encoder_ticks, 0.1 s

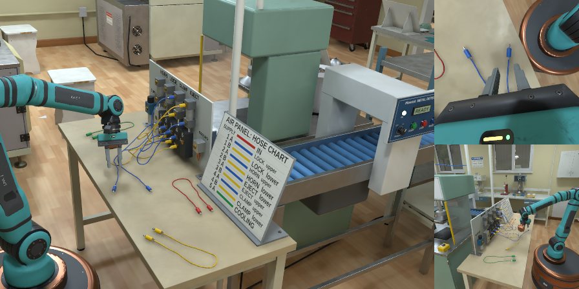R joints -4 -15 129 -22 83 -49, 421 -55 86, -23 -39 -89, -86 50 0, 31. Camera -533 -1411 984, 68 59 -44, 68 -73 5
1998,1878,3513,1799,2988,1487,31

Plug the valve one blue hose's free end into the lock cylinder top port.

2025,1875,3541,1808,2978,1524,31
